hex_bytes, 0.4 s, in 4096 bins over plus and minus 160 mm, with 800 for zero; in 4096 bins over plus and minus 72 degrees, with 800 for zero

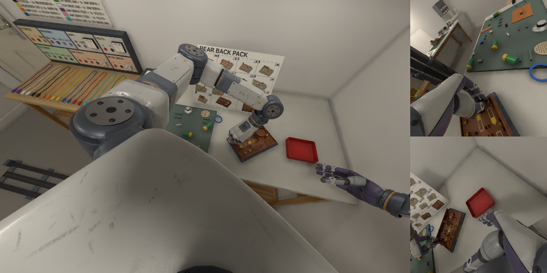R 418 486 127, -83 41 38, 56 61 57, 96, tips 15 -12 123, 21 106 124, 4 106 125, -13 107 122, -28 104 102. L 143 577 315, 2 100 4, 90 -3 43, 1, tips 15 -38 124, 23 -55 125, 6 -54 125, -10 -43 56, -22 -42 51. Base. Head 47 60. Camera 632, 0 87 49, 100 0 0

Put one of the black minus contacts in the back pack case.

80080080080080080000080080080080080080080080080080080080080080080081D7F88078077F7806FF1800800800800800800800800800800800800800800800800800800800800
